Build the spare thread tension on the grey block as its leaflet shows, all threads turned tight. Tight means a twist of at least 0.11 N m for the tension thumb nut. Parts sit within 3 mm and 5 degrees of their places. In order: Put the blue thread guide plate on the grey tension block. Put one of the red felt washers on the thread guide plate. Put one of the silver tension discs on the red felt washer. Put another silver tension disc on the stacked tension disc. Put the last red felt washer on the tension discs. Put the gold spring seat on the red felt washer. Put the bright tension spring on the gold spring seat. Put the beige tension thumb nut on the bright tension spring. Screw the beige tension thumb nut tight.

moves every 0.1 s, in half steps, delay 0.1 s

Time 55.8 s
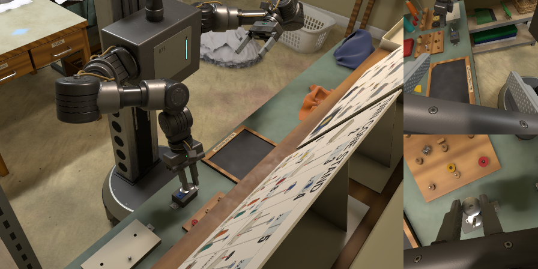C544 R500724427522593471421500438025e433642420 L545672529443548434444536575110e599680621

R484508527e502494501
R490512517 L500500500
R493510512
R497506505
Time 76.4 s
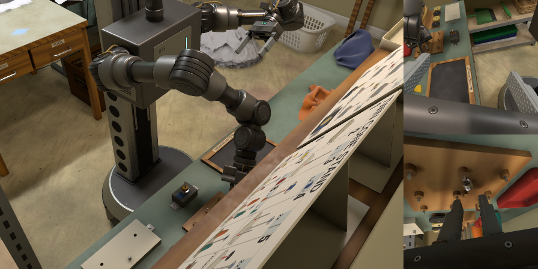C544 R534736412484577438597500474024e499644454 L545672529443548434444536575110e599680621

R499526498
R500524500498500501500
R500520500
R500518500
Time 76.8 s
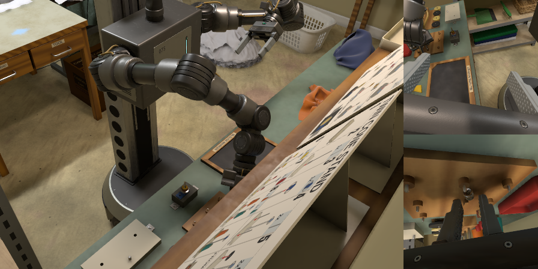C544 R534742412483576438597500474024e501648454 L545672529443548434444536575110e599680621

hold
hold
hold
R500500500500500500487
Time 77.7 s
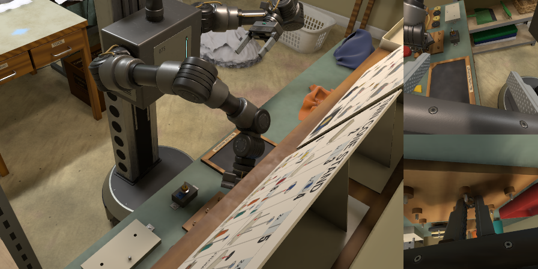C544 R534743412483576438597500474013e501649453 L545672529443548434444536575110e599680621

R500474500502502499497
R501464502512506497506
R500462506521512494500
R498462507527516491500
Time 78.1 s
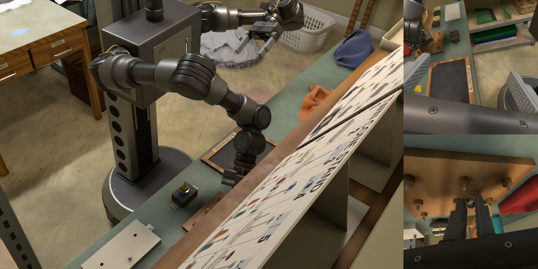C544 R534738412483580442596500471013e497644452 L545672529443548434444536575110e599680621

R494464508530516488500
R490464509530518488500
R483468513530518488500
R475474517531518486500
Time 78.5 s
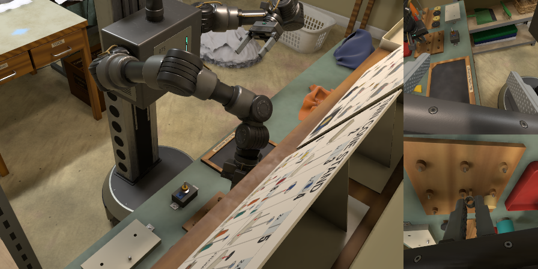C544 R532730414484591462592500460013e488638445 L545672529443548434444536575110e599680621

R470480518531518486500
R465490517531518484500
R463496518529518484500
R463498518528518482500
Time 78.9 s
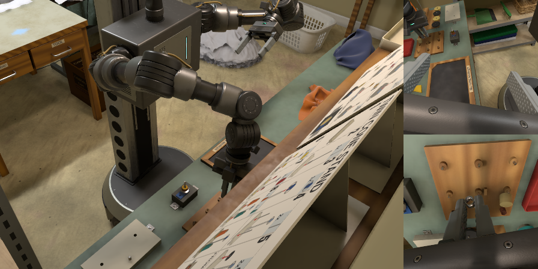C544 R527727417490598482586499449013e477636437 L545672529443548434444536575110e599680621

R466500519528518482500
R466500519528520480500e409530443
R466498519528518480500e405542444
R465498517525518479500
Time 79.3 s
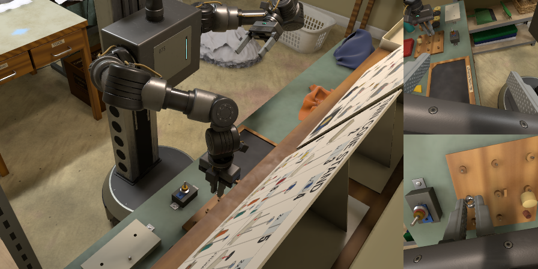C544 R519727422504600504577499437013e453641423 L545672529443548434444536575110e599680621

R465498517525518479500
R465498517525518477500
R467496517524518475500
R467496517524518475500
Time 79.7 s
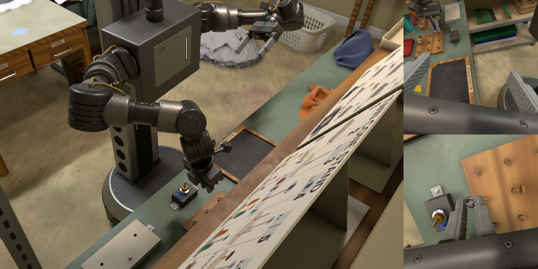C544 R512726426522595520568500427013e432650417 L545672529443548434444536575110e599680621

R467496515522518475500
R467496515520518474500
R467496515520518472500
R469494514520518472500
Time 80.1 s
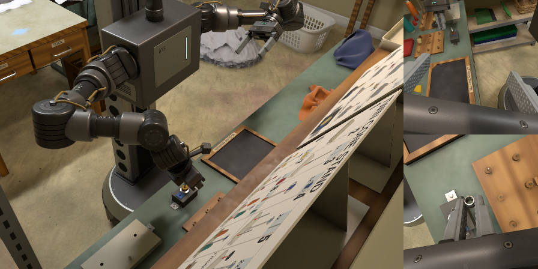C544 R505725429543586530558499418013e410662415 L545672529443548434444536575110e599680621

R468494513520518472500
R470496512516516473500
R474500511512514476500
R481504507511510480500
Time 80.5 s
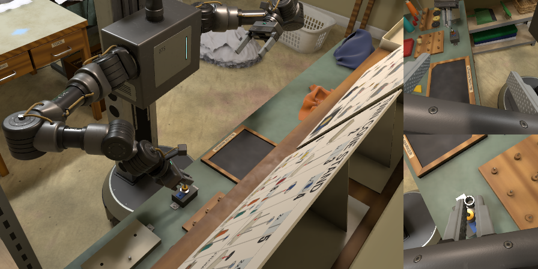C544 R498724431562572532547499412013e391675420 L545672529443548434444536575110e599680621

R489508505509508487500
R494508502504504493500
hold
R500500500500500500500
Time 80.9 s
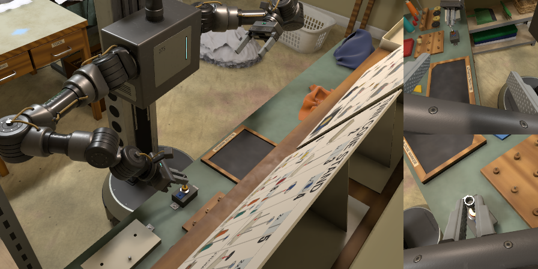C544 R496726432569564533543500410013e386679422 L545672529443548434444536575110e599680621

hold
hold
R501500502501500498500
R501500502503500495500
R498502501502500493500
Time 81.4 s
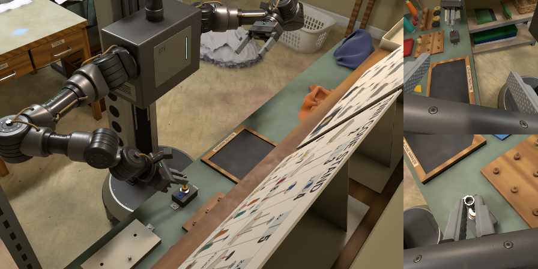C544 R496726432570563533543500410013e385679422 L545672529443548434444536575110e599680621

R498504501502500493500
R501504502503500495500
R501504502503500495500
R500506500501500498500
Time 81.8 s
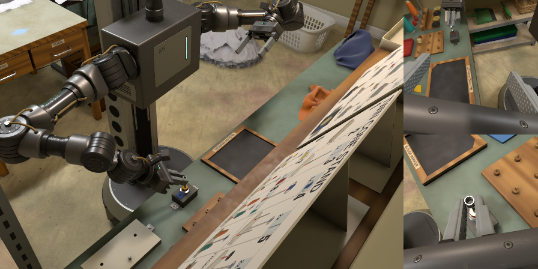C544 R496727433572560534543500410013e384680423 L545672529443548434444536575110e599680621

R500510500
R500520500
R500528500
R500524500
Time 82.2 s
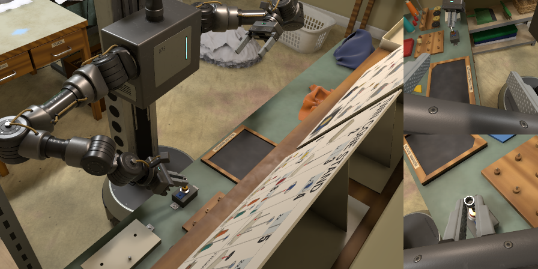C544 R496730433573559534543500410013e384681423 L545672529443548434444536575110e599680621

R500516500
R500508500
hold
hold
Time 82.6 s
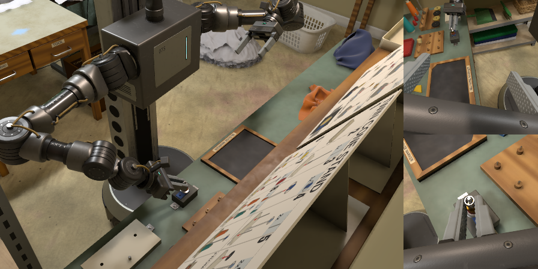C544 R496733432573559534543500410013e384681423 L545672529443548434444536575110e599680621

hold
R500500500500500500523
hold
hold
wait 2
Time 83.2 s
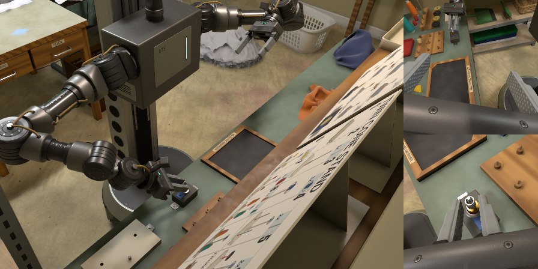C544 R496733432573559534543500409036e384681423 L545672529443548434444536575110e599680621

hold
R500492500
R500480500501504502500
R499468498500514506500
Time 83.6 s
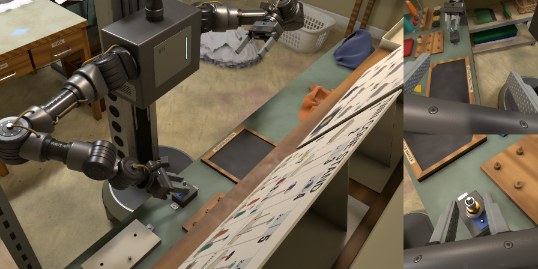C544 R496731432573560534542501409036e384681423 L545672529443548434444536575110e599680621

R501462496501524510500
R507464488502532514500
R516474481502536516500
R524484475505536517500
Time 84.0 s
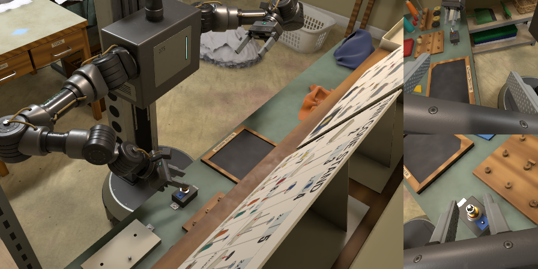C544 R498724430573566519521504402036e385679422 L545672529443548434444536575110e599680621

R529496470506534515500
R531502467506534515500e549462481
R531506467508536514500
R531504467508536514500
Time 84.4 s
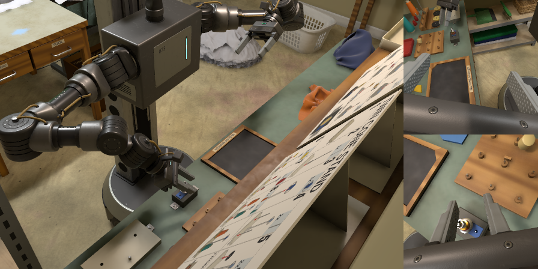C544 R504724423568573505495511401036e395671418 L545672529443548434444536575110e599680621

R529506470508536514500
R529506470509536512500
R529506470511536510500
R529504470511534510500
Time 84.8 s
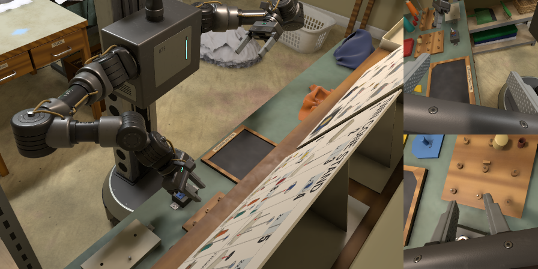C544 R510725417561579494469517406036e407665415 L545672529443548434444536575110e599680621

R529504470511536511500
R529506470513536511500e561468496
R530504471513536509500e560472499
R530504471514536507500e556478500
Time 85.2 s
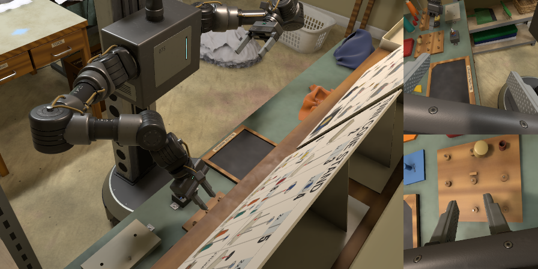C544 R516726410552584487445522420036e419659414 L545672529443548434444536575110e599680621

R528504472514534505500e556482502
R528504472514534505500
R530504471516536504500
R530504471515536502500
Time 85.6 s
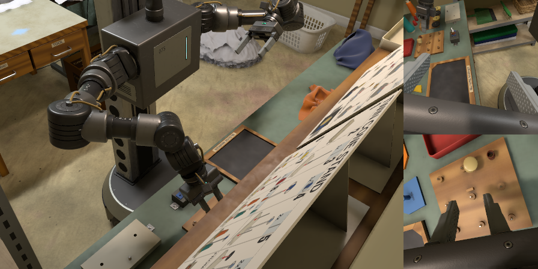C544 R522727404545588484425527439036e430656415 L545672529443548434444536575110e599680621

R530504473515534502500
R530504473515534500500
R530504473515536500500
R530506473516536498500
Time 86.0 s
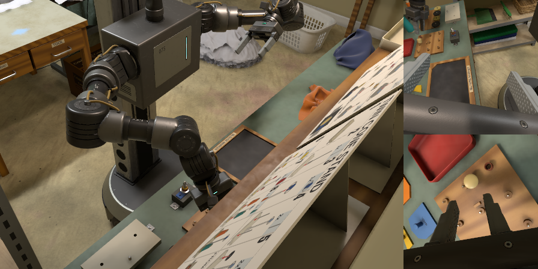C544 R529728398540590483413532463036e440656415 L545672529443548434444536575110e599680621

R530510473515534496500
R525518477514530496500
R517522485510522497500
R508520492506514498500
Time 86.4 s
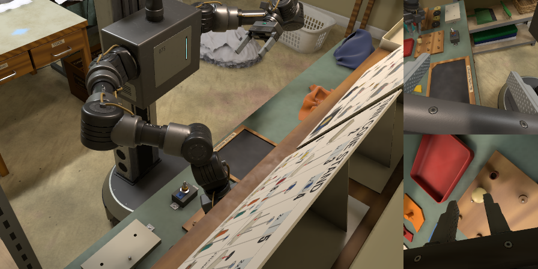C544 R534732394539591484408537486036e447659416 L545672529443548434444536575110e599680621

hold
hold
hold
hold
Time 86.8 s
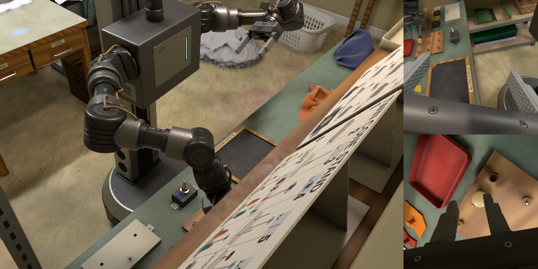C544 R534733393539591484408537489036e448660416 L545672529443548434444536575110e599680621

R501512502504500499500
R501526502508498500500
R498532501509498502500
R498530501506498500500
R501526502
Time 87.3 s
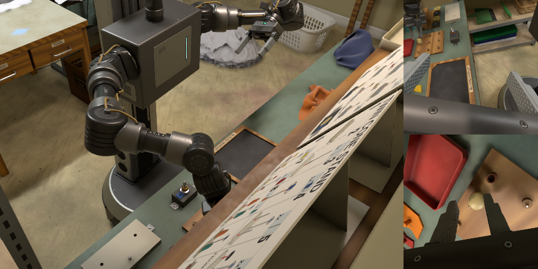C544 R534737394538592488408537490036e448662415 L545672529443548434444536575110e599680621

R500522500
R500512500
hold
hold
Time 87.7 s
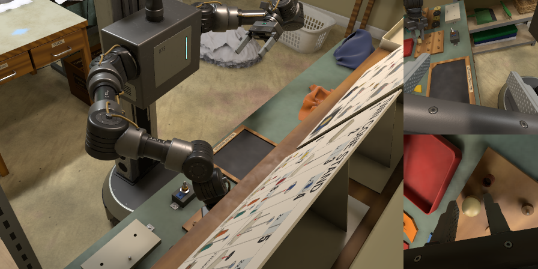C544 R534742394539592489408538490036e448665415 L545672529443548434444536575110e599680621

hold
R500500500500500500484
hold
hold
hold
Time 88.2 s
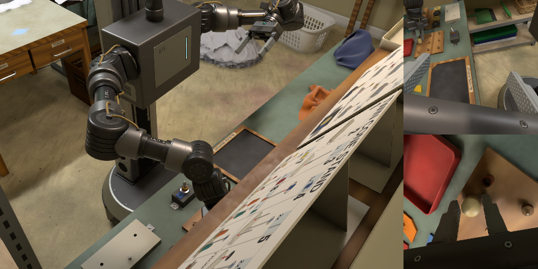C544 R534742394539592489408538490026e448665415 L545672529443548434444536575110e599680621

hold
hold
R500492500500500500491
R500480500e501482504
R498460501499498502500
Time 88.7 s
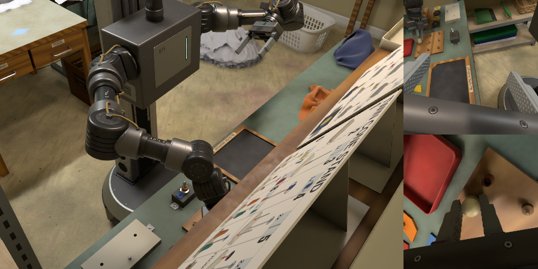C544 R534740394539592489408538490025e448664415 L545672529443548434444536575110e599680621

R498442501496496507500
R487430512492492510500
R470426529490488515500
R451442548488486516500
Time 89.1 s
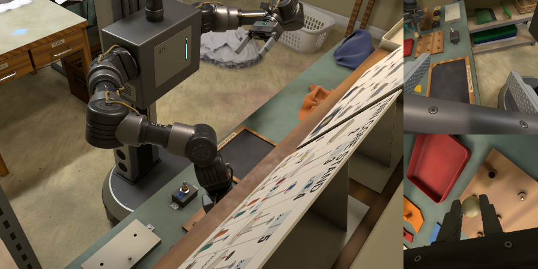C544 R531727396533593486406531483025e448654417 L545672529443548434444536575110e599680621

R434468565488486518500
R424492574488486518500e461472502
R423500576486484516500e465464507
R423502576486484516500e473458513
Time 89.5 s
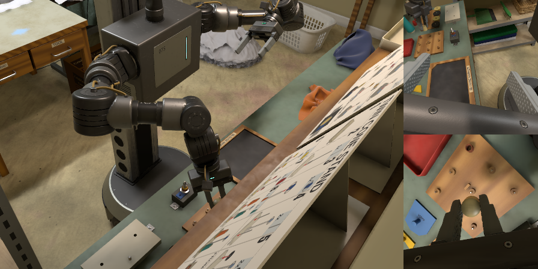C544 R517723411525595480406518470025e441647418 L545672529442548434444536575110e599680621

R423502576486486516500e481460515
R426500573488486516500e489452521
R438500562489488513500e497456521
R451502548490492511500e502470514
